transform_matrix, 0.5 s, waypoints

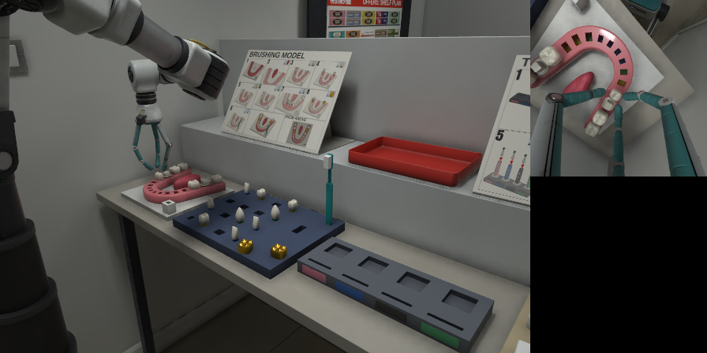R 542 15 65, 1 0 -100, 17 98 0, 30, tips 0 -34 199, 13 7 199, -13 8 199. Base. Camera -445 -721 466, 88 32 -36, 33 -94 -3
matrix: -0.985 0.173 0.005 0.542 0.173 0.985 0.000 0.015 -0.005 0.001 -1.000 0.065; gripper: 0.030; thumb: 0.000 -0.034 0.199; index: 0.013 0.007 0.199; middle: -0.013 0.008 0.199
base: 0.000 0.000 0.000

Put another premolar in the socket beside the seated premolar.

matrix: -0.918 -0.396 0.000 0.440 -0.396 0.918 0.001 -0.113 -0.001 0.001 -1.000 0.087; thumb: 0.000 -0.033 0.199; index: 0.012 0.008 0.198; middle: -0.014 0.008 0.199
